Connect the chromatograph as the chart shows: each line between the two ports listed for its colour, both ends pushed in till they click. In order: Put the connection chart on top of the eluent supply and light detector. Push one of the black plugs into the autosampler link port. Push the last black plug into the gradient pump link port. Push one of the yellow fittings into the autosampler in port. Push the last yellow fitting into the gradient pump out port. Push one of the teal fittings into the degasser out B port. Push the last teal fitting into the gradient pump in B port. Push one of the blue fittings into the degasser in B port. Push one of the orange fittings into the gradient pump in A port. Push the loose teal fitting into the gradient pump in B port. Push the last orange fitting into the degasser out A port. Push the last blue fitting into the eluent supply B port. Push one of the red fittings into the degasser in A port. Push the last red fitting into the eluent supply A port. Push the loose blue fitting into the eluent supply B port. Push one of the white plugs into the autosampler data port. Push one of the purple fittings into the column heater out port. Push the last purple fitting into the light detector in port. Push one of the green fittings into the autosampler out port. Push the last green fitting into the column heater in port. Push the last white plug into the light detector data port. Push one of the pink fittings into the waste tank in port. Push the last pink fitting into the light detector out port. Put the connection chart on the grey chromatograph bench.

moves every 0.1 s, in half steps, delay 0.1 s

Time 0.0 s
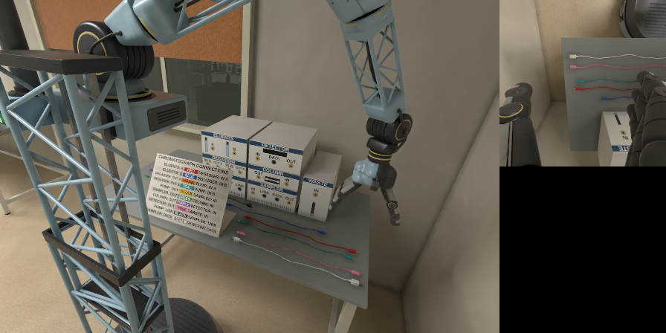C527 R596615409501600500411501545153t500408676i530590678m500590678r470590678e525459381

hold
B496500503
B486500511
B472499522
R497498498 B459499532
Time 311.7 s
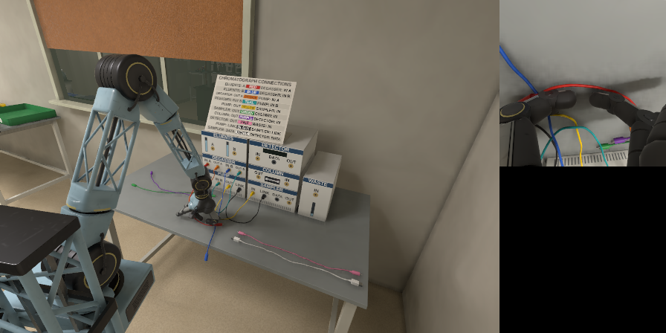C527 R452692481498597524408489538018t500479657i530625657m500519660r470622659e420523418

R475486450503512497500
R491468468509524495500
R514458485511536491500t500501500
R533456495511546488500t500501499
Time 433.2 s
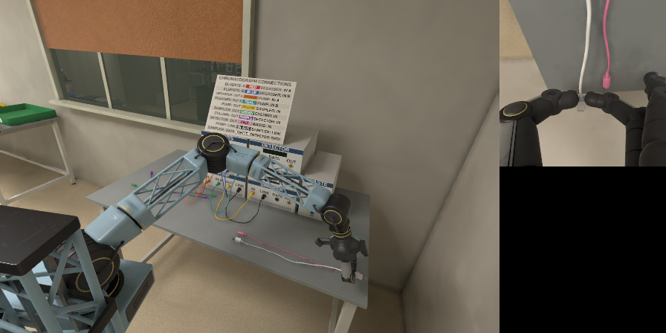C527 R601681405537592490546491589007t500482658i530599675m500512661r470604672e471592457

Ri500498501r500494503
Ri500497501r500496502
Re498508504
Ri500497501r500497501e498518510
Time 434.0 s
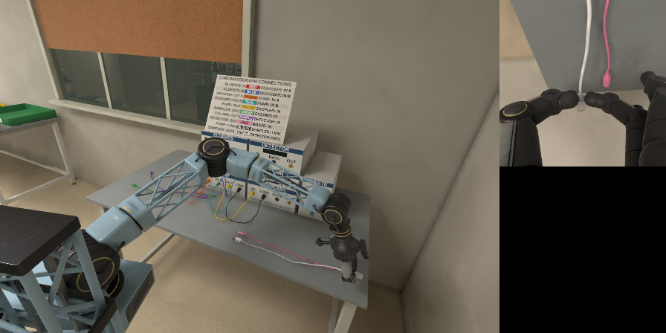C527 R601681405537592490546491589007t500482658i530595676m500512661r470595676e471600460

R500522500505500503500e510514496
R500534500507500505500e516514491
R498540501507498505500e519526494
R500532500507498505500e516530497
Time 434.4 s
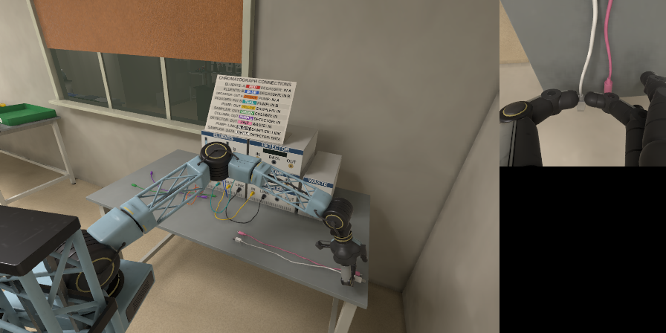C527 R601687406534594494545489588007t500482658i530595676m500512661r470595676e474604459

R500524497505500503500e513530499
R499516498e506518500
Rt500509495m500486492e503508500
Rt500511494m500484490
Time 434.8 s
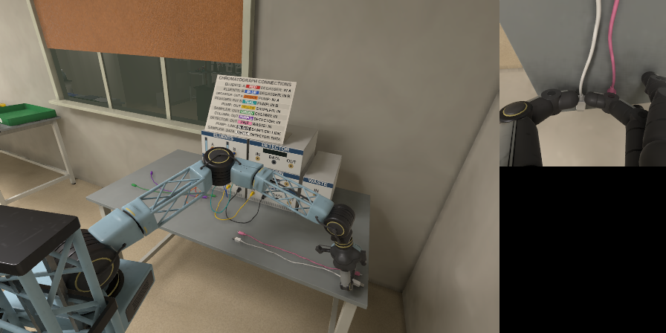C527 R601690405533594497546487588007t500482658i530596675m500512661r470595676e476607459

Rt500512493m500481488
hold
Rt500506497i500499500m500491495
Rt500499500i500499500m500500501
Ri500500501m500501500
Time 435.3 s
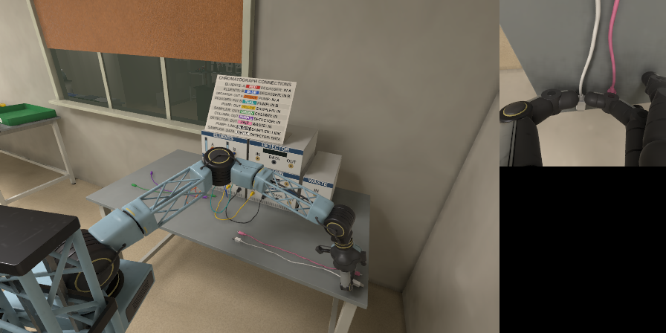C527 R601690405533594497546486588007t500482658i530596675m500512661r470595676e476607459

Ri500500501
Rt500498500m500502500
Rt500497500i500500499m500503500
Rt500494500i500503498m500507500r500505497
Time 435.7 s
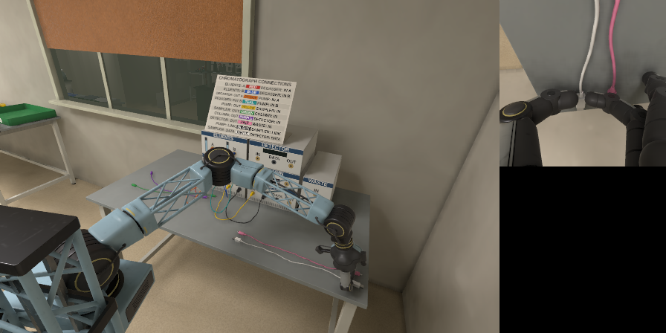C527 R601690405533594497546486588010t500481658i530597675m500514661r470595676e476607459

Rt500496500i500508496m500506499r500516491
Rt500499500i500517490r500520488
Ri500517489r500519488
Ri500519486r500514490
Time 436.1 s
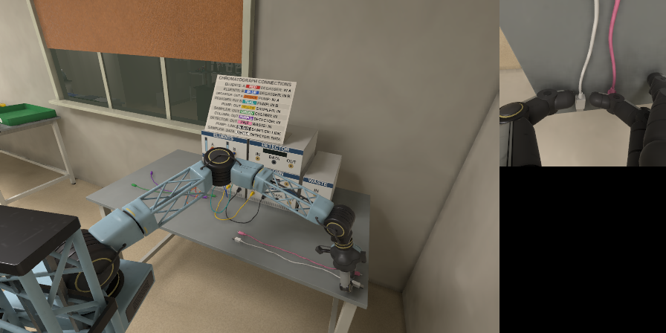C527 R601691406533594497546487588020t500477658i530609669m500520660r470612666e476608459

Rr500509493
hold
Rr500503498
hold
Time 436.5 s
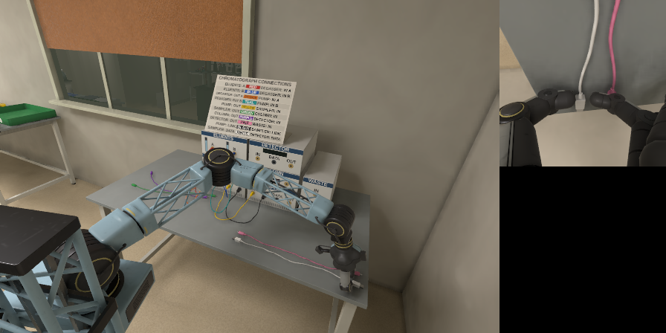C527 R601691406533594496546488588019t500478658i530624657m500520660r470623658e476608459

hold
R499504498497502503500
R496506498494502505500r500502498
R497510500
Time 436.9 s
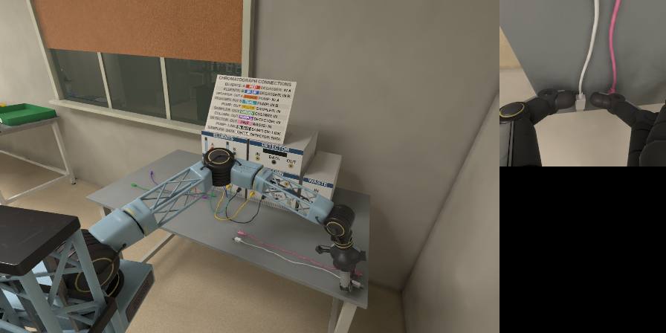C527 R600691405532595495547489588019t500478658i530625657m500520660r470623659e476609460

R500508500
hold
hold
R500504503501500502500
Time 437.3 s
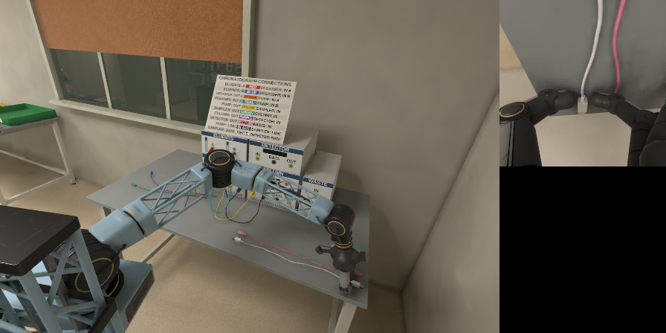C527 R600692405531595493547492588019t500479657i530625657m500520660r470623659e476610460

Rt500499502
hold
Rt500500502m500498500r500502498
R501506502t500504501m500495500
Rm500495500
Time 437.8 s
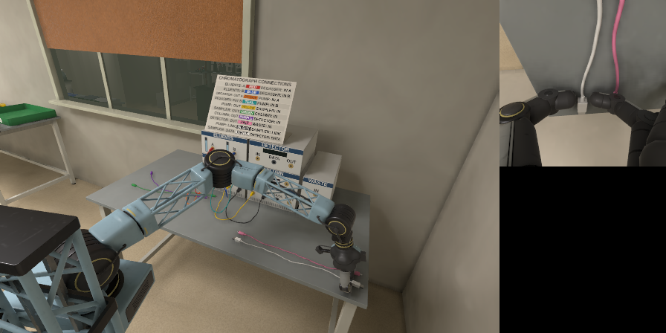C527 R600692405530595493547492588017t500479657i530625657m500519660r470623659e476609459

Rt500504501m500495500
Rm500495500
R498506501t500502501m500495500
Rt500503501m500495500
